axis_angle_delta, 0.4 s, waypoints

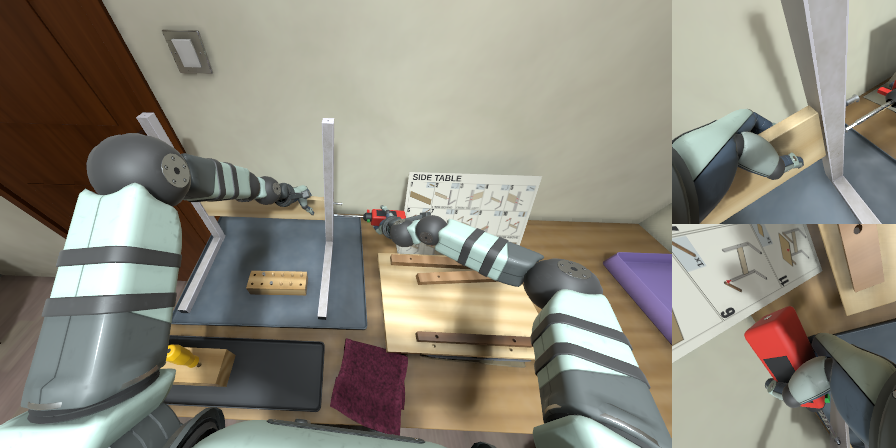R 697 -82 158, 97 26 -2, -2 1 -100, 14, tips 13 23 102, 20 51 104, 4 48 103, -10 57 100. L 665 146 182, 2 -46 -89, -100 -4 0, 9, tips 12 -22 105, 17 -44 105, 3 -43 105, -11 -44 102. Base. Head 6 48. Camera 160 26 698, 65 6 -76, 10 -100 1

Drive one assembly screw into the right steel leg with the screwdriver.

right position: -0.2 0.7 -0.1; rotation: -0.17 0.87 0.46 0.9; gripper: 0.0; thumb: 0.3 3.9 -2.0; index: -0.3 -2.1 -0.8; middle: 0.1 -0.9 -0.4; ring: 0.1 -0.9 -0.3
left position: 0.0 -0.5 0.1; rotation: -0.98 -0.18 0.06 0.5; gripper: 0.0; thumb: 0.8 -4.9 -3.2; index: -0.2 2.3 -1.3; middle: 0.2 2.3 -1.9; ring: 0.2 1.0 -0.5
base: 0.0 0.0 0.0
